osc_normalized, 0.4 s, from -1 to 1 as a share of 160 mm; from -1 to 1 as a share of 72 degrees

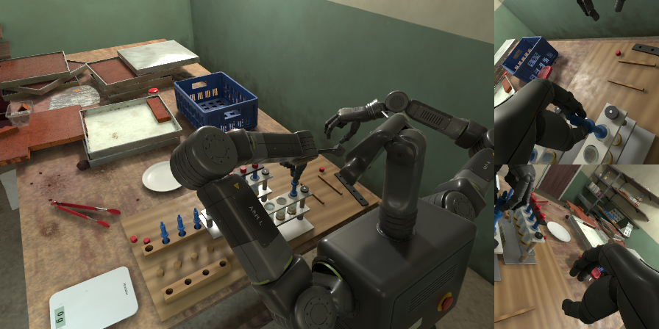R 501 -294 271, 23 25 -94, 63 70 34, 35, tips 15 21 125, 23 72 125, 6 72 125, -10 40 66, -21 39 60. L 436 -66 244, 4 -4 -100, -84 54 -5, 8, tips 15 -36 124, 24 -58 126, 7 -59 125, -10 -43 56, -22 -41 51. Base. Camera -122 467 886, 66 -42 -62, -53 -85 1

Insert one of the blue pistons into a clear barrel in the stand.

[0.000, 0.000, 0.000, 0.000, 0.000, 0.000, 0.26, 0.000, 0.000, 0.000, 0.000, 0.000, 0.000, 0.000, 0.000, 0.000, 0.000, 0.000, 0.000, 0.000, 0.000, 0.000, -0.002, 0.004, -0.055, 0.000, 0.000, 0.000, 1.00, -0.005, 0.017, 0.008, 0.006, -0.011, 0.002, 0.003, -0.010, 0.004, 0.000, 0.000, 0.000, 0.000, 0.000, 0.000, 0.000, 0.000, 0.000]
